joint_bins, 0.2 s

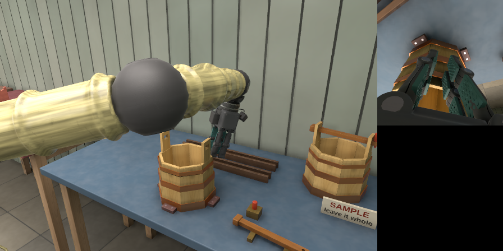R joints 108 42 63 80 119 87 55, 822 -294 146, -24 10 -97, -40 -92 0, 20. Torso joints 592. Camera 274 -903 563, 54 75 -37, 81 -59 -3

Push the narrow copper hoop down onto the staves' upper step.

129 128 128 127 129 129 127 46 128
